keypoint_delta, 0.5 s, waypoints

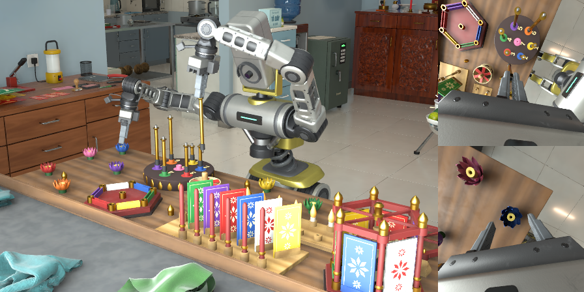R -374 614 2179, -21 98 0, 0 0 100, 70. L -63 367 1814, -16 98 9, 54 1 84, 7. Base. Camera 680, 0 29 96, 100 1 0

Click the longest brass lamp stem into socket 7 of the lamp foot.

R500500500500501500499501500 L428544568501499501503499517 B500500500
